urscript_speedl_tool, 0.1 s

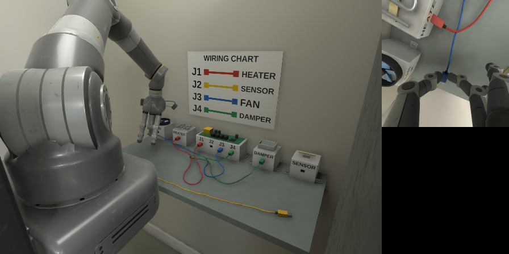R -187 385 976, -14 99 3, -13 2 -99, 9, tips 0 -18 175, 30 100 174, 0 14 176, -30 103 173. Base. Camera 467, -1 35 94, 100 2 0

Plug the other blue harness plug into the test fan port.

speedl(in_tool([-0.028, -0.015, -0.005, 0.23, 0.00, 1.09]), a=5)
rq_move(255)
set_thumb([0.000, 0.000, 0.000])
set_index([0.000, 0.000, 0.000])
set_middle([0.000, 0.000, 0.000])
set_ring([0.000, 0.000, 0.000])
set_base([0.000, 0.000, 0.00])
